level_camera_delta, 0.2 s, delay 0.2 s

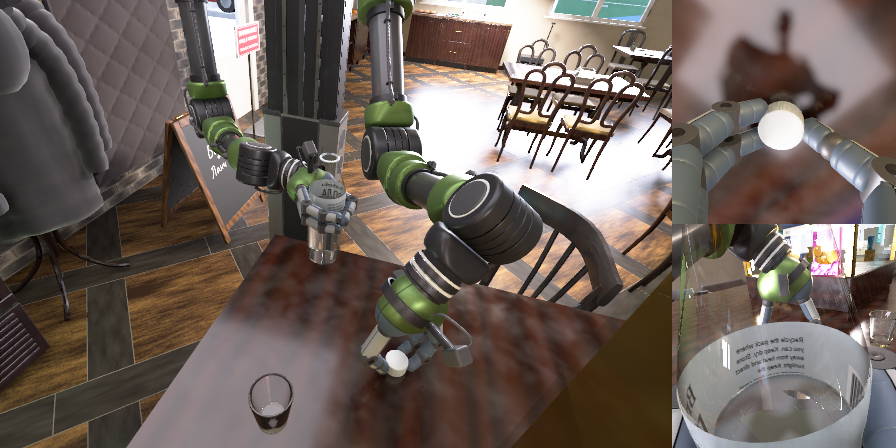R 30 332 449, 44 0 -90, -90 0 -44, 0, tips 0 -6 141, 12 6 143, -12 6 143. L 114 429 270, 0 100 0, -92 0 -40, 22, tips 0 19 144, 12 -19 146, -12 -19 146. Camera 1546, 5 60 80, 100 -8 0

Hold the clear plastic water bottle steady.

R497494494t500510496i500491497m500491497 L498480500500499500485t500479491i500516494m500516494
